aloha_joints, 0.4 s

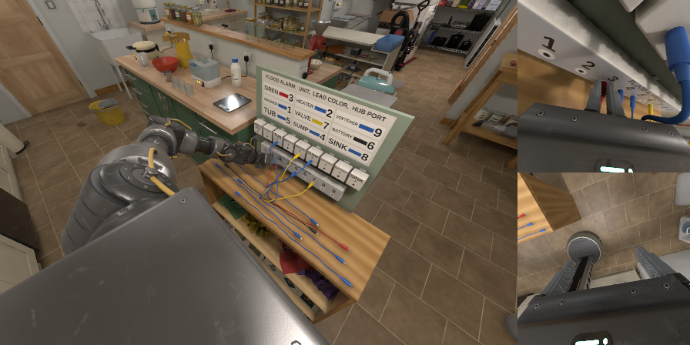R joints -20 134 30 127 -64 33 155, 392 -383 442, 0 0 -100, 0 -100 0, 110. L joints 44 64 -82 76 2 4 -68, 617 502 95, 79 -26 -55, 6 -86 50, 11. Torso joints 869. Base. Head 48 47. Camera 104 59 745, 46 51 -73, 74 -67 0
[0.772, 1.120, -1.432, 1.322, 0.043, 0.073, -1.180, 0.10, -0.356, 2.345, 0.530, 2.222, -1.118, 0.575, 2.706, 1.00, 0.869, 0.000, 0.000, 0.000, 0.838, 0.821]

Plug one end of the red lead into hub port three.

[0.767, 1.125, -1.432, 1.325, 0.048, 0.075, -1.180, 0.24, -0.355, 2.347, 0.532, 2.223, -1.117, 0.577, 2.709, 1.00, 0.869, 0.000, 0.000, 0.001, 0.835, 0.821]
